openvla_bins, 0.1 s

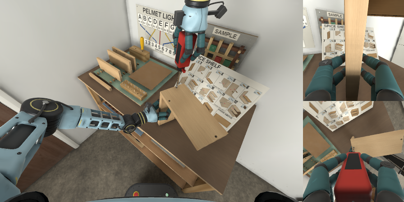R 111 -157 408, 0 61 79, 25 76 -59, 30, tips 19 -22 130, 19 24 130, -19 26 130, -19 -25 130. L 89 30 630, 90 -34 28, 44 69 -58, 10, tips 19 14 130, 19 -12 130, -19 -13 130, -19 13 130. Base. Head 0 52. Camera 665, 0 -62 -79

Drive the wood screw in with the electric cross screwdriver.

128 128 128 128 128 128 33 128 128 128 128 128 128 128 128 128 128 128 128 128 128 128 128 128 128 0 128 128 128 128 128 128 128 128 128 128 128 128 128 128 128 128 128
